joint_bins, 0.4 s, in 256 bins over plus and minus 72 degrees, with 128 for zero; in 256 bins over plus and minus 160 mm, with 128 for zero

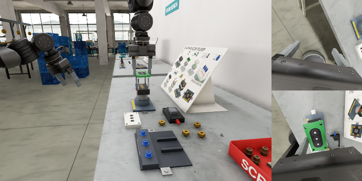R joints 85 9 -110 64 -69 4 107, 600 -131 163, 0 0 -100, 64 -77 0, 57. L joints -6 2 -16 121 0 -90 16, 426 157 111, 40 -11 -91, -3 -99 11, 110. Torso joints 913. Base. Camera -7 -512 298, 79 54 -29, 56 -83 -2

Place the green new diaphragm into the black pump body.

126 128 128 127 129 127 127 108 128 128 127 128 128 128 129 255 128 128 128 128
